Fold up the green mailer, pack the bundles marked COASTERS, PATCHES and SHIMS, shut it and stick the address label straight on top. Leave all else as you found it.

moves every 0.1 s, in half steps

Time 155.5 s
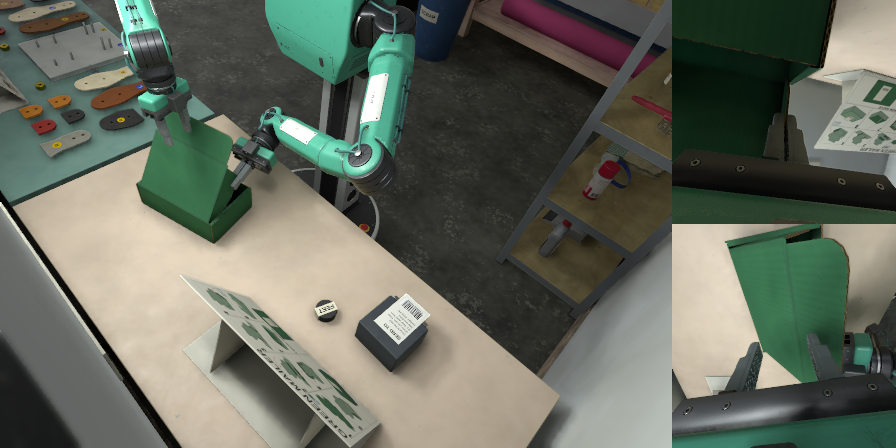C550 R422681469514599491551500586053e383607560 L453710458452533419586500449002e536663437

R494500505
hold
hold
hold
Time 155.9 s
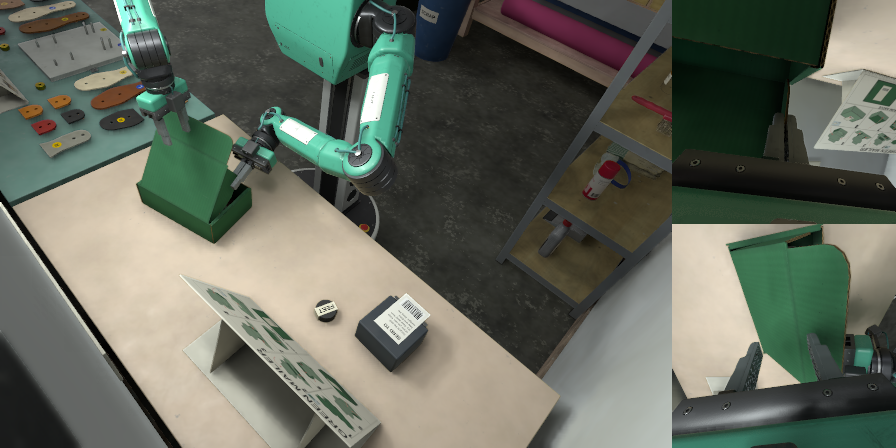C550 R421682469514599491551500586053e382607560 L453710458452533418586500450002e536663437

R510502513500502500500
R517506522
R518514526
R517522528
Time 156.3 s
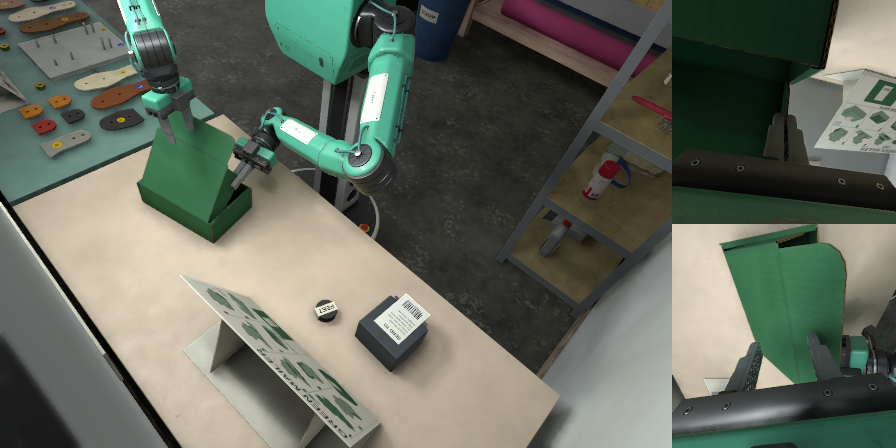C550 R424683472514599491551501586052e381607561 L453710459451532419586501449002e536663437

R514532525e494510502
R510536520e496514498
R507538512e498518494
R503538508e500522490
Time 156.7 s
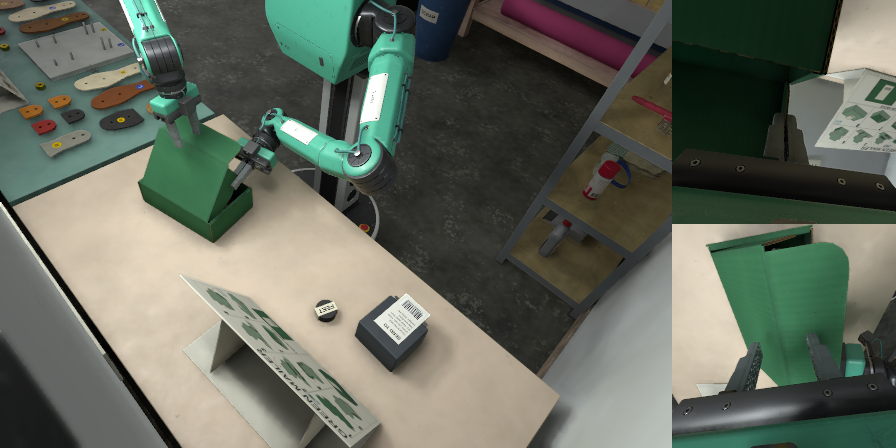C550 R426689476514599491551500586052e381608562 L453710459451531418586501449002e536663437

R500534503e500522490
R497532500502500499500e500524490
R495530497511500494500e504534482
R495530494517500489496e509540473
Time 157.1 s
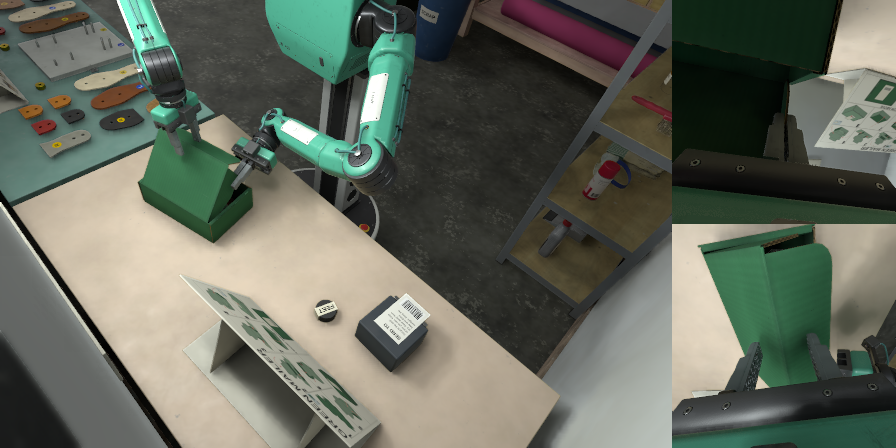C550 R425695475517598495552496586053e381613560 L453710459451531418586501449002e536663437

R495524494506500495500
R496514495491500505500
R498508501
R498508501497498502515
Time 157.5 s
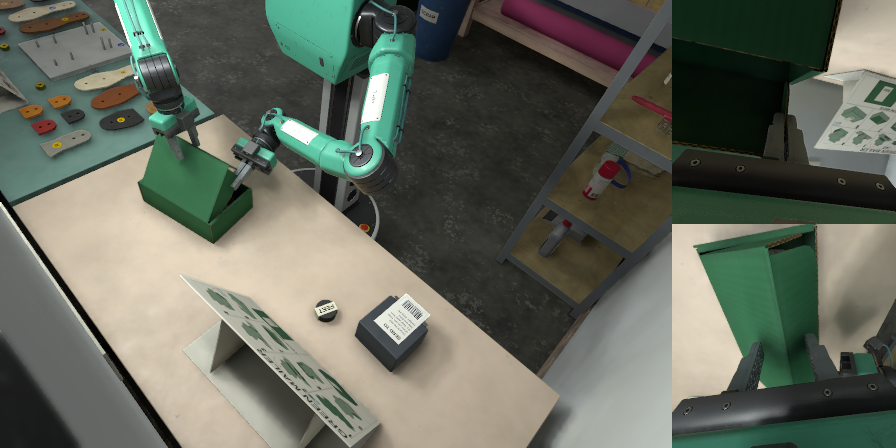C550 R425697474518598495552495586049e381614559 L453710458451532419586501449002e536663437

R498504501511500494500
R502496503525500486500
R504490505531500481500
R504488505531500481500 L501500502498498501514
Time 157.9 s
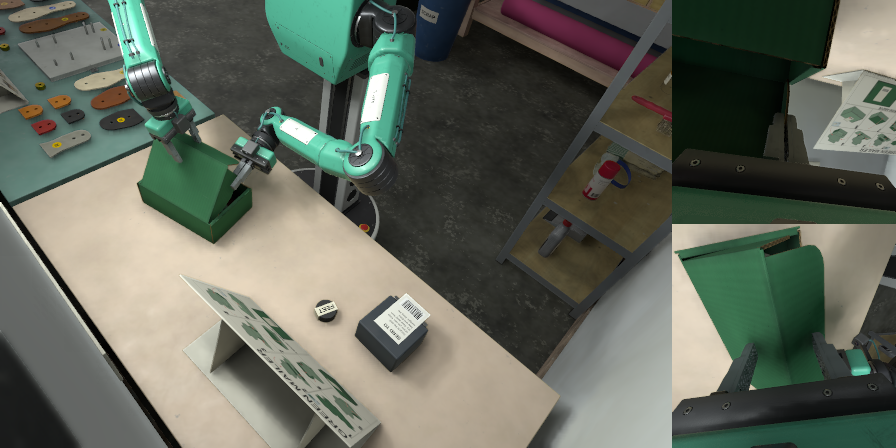C550 R425697475526596511550477584064e383619555 L453710458452533419586501450002e536663437

R502492503519500488500
R502496503
hold
L503496508502502499500
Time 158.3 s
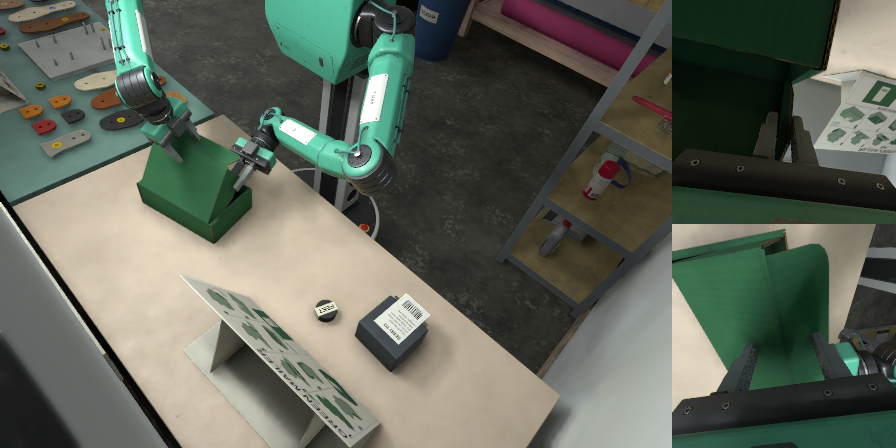C550 R425696475531593519548467581064e384621552 L453710458453532418587501450016e536663437

L517488528514502492500
L533480545525502483500
L540480542530504479500e525476490
L541484524530506477500
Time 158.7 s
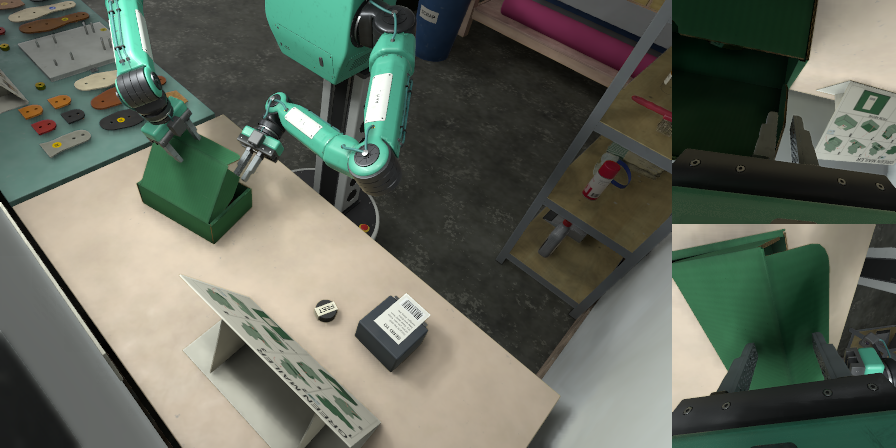C550 R425696475531593519548468581064e384621552 L459707465455549426586500448016e539661436

L543492500527508473500
L544500481526508472500
L541502471525510473500
L537502469525512473500
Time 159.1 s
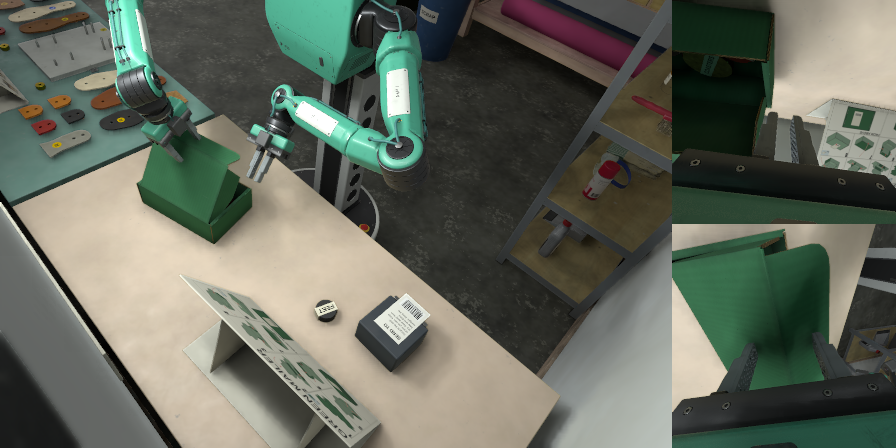C550 R425696475531593519548467581064e384621552 L467707463462569438582494443016e554652433

L527502466523514474500e564454498
L514504463523516474500e550458499
Re505498496 L504506459521518476500e537466502
L494508459523520477500e523474500
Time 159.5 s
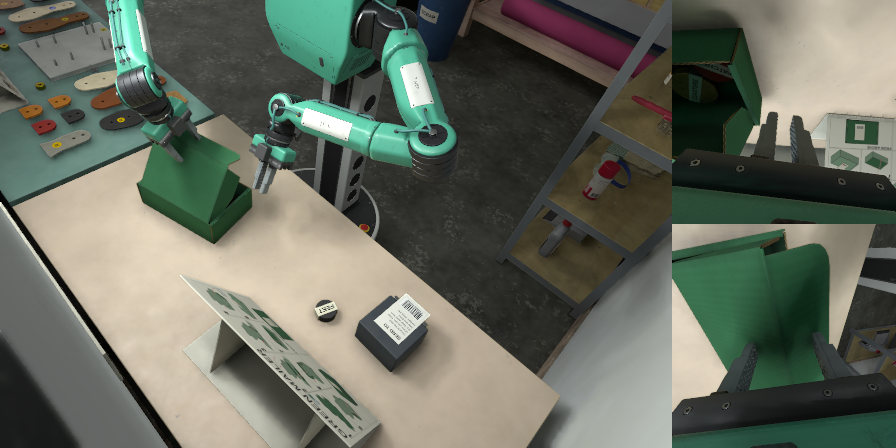C550 R425696475531593519548467581064e385621552 L471708454472586458572490431016e566644433

L485508458523522477500e506478498
L480508458521522478500e488484497
L477510457521524478500e476486496
L477510457521524478500
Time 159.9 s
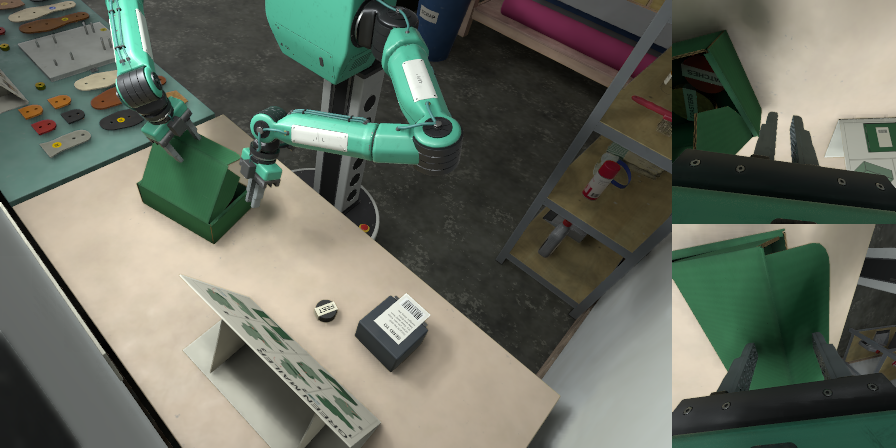C550 R425696475531593519548467581064e385621552 L467710444481595477558491419016e565640432

L478510456521524478500
L474508457521524481500
L470508458518526484500
L465508459515528486524
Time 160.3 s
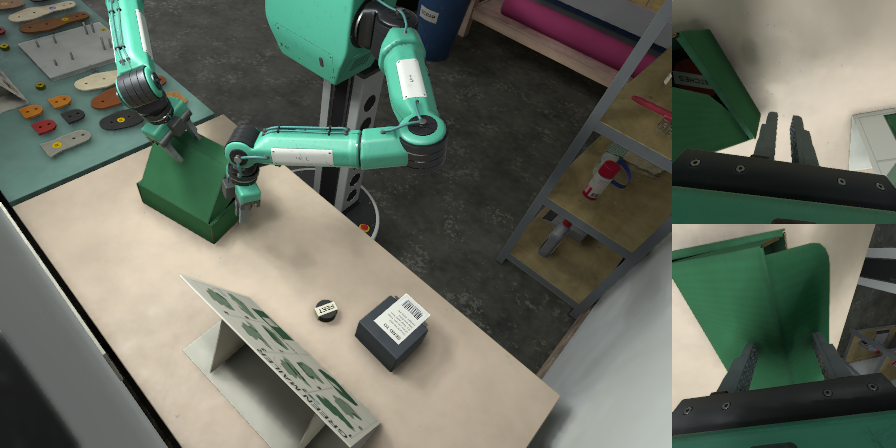C550 R425696475531593519548467581064e385621552 L462712435492599492543497410016e556639432

L456510460511532491500
L449510461508534497500
L443512463504534502500
L439512464502536506500e437514507
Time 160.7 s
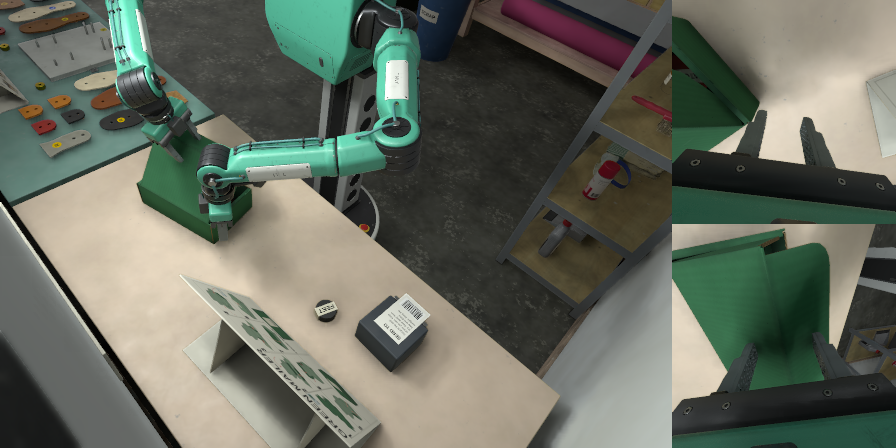C550 R425696475531593519548467581064e385621552 L452715426497600502520502402040e544642432

L435512472502536509500e441512508
L431514483501536512500e437518511
L428518498501534514500
L423522512501534514530
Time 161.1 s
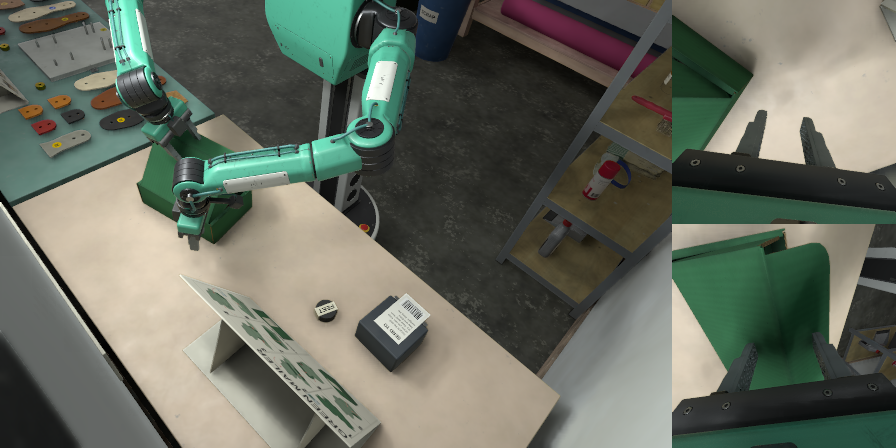C550 R425696475531593519548467581064e385621552 L436719420489599506490505401040e531646434

L421528529502534516500
L418530544501532517500
L417530553502530519500e439530525
L414530559503530520500
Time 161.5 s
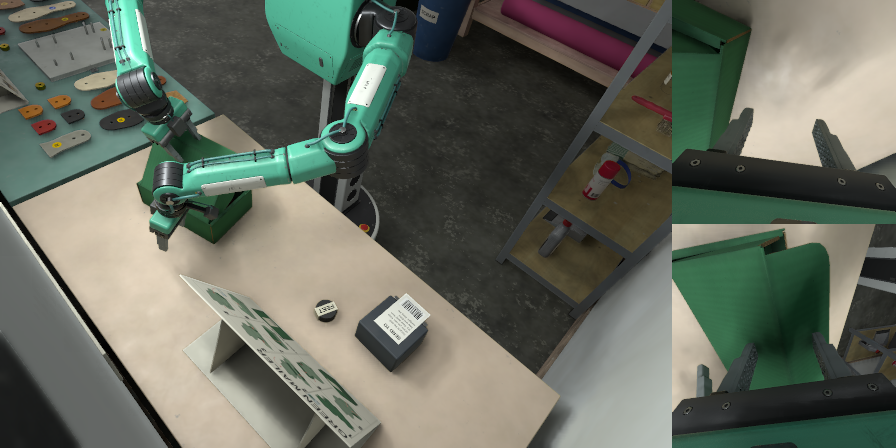C550 R425696475531593519548467581064e385621552 L418726428480597512465504406070e519653439

L420530557502528519500
L433528557502524516500
L464516551501514512500
L495506542499506506500
